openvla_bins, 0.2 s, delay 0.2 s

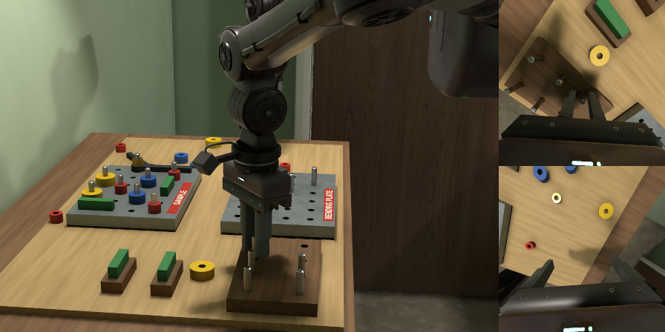R 30 -136 1628, 0 94 33, -40 -30 87, 110. L 9 115 1102, 0 95 33, -54 -28 80, 24. Base. Camera 523, 0 -94 -33

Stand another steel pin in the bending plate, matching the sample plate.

128 128 128 128 128 128 255 128 128 128 128 128 128 0 128 128 128
